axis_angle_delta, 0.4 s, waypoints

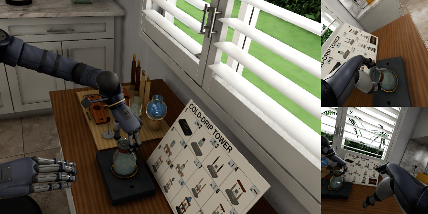R 579 -166 1040, 30 61 -73, 77 30 57, 96, tips 15 -12 123, 21 106 124, 4 106 125, -13 107 122, -28 104 102. L 631 146 907, 0 0 -100, -94 34 0, 41, tips 16 -18 124, 24 -74 125, 7 -74 125, -10 -43 56, -22 -42 51. Base. Camera 916 -548 1562, -21 81 -55, 94 31 10

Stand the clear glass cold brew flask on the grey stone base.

right position: 0.0 0.0 0.0
left position: 0.0 0.0 -0.2; rotation: -0.85 -0.42 -0.33 0.1; gripper: 2.6; thumb: 0.2 -2.0 -0.4; index: -0.1 0.9 -0.2; middle: 0.0 0.9 -0.3; ring: 0.0 0.1 0.0; little: 0.0 0.0 0.0
base: 0.0 0.0 0.0
